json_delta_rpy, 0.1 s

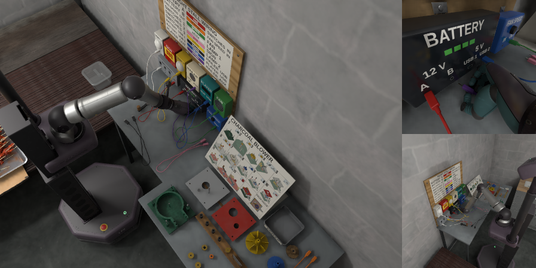R 672 -81 -2, 50 24 -83, 49 -87 5, 10, tips 18 30 106, 18 65 108, 6 44 74, -10 40 66, -22 39 60. Base. Camera 27 -1000 1634, 32 39 -87, 79 -61 1

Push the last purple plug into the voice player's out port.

{"arm": {"position": {"x": -0.2, "y": -0.5, "z": -0.4}, "grip": 0.03}}
